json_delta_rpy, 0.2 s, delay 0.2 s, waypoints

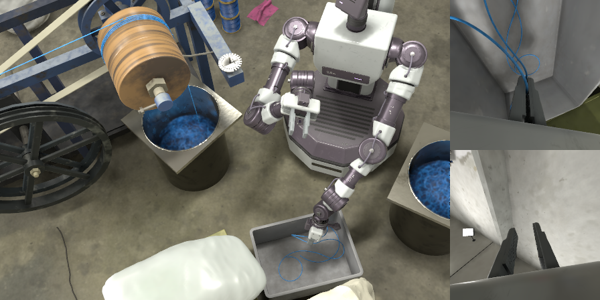R 607 -45 921, 96 22 18, -18 95 -25, 30. L 654 29 153, 38 -14 -92, 92 12 36, 2. Camera 1319 151 2149, -42 -27 -87, -36 93 -11

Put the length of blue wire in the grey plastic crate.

{"right": {"position": {"x": -0.1, "y": -0.2, "z": -9.9}, "rotation": {"roll": 0.0, "pitch": -0.1, "yaw": -0.2}}, "left": {"position": {"x": 0.5, "y": 0.1, "z": -9.4}, "rotation": {"roll": -0.1, "pitch": -0.3, "yaw": 0.0}, "grip": 0.00}}
